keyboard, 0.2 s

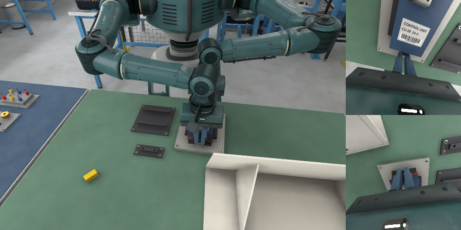R 63 508 433, 0 100 -1, -99 0 12, 8. L 91 507 574, 0 100 1, -99 0 12, 8. Base. Camera 1400, -2 68 73, 100 3 0

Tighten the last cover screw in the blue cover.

R> a4 w1 e24 l1 x8 L> d3 s1 e24 x8
